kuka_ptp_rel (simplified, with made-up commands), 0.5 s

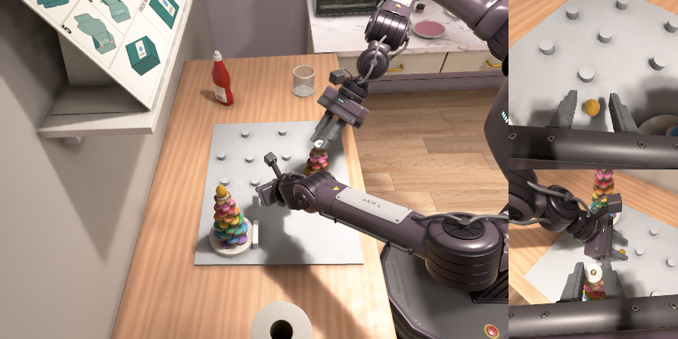R joints 111 50 -104 121 -47 -11 -60, 533 -52 225, 54 46 -71, 64 -77 0, 23. L joints 87 19 -111 67 -23 11 -93, 668 -46 52, 35 -61 -71, -86 -50 0, 42. Torso joints 626. Camera 626 551 856, 8 -63 -77, -100 -4 -7

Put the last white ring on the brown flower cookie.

R: PTP_REL {A1 -1.90, A2 0.22, A3 -0.93, A4 0.03, A5 1.73, A6 -1.71, A7 -1.54}
R: GRIP(18.2)
L: PTP_REL {A1 -2.66, A2 -1.04, A3 -0.72, A4 -2.33, A5 2.22, A6 -0.16, A7 -1.43}
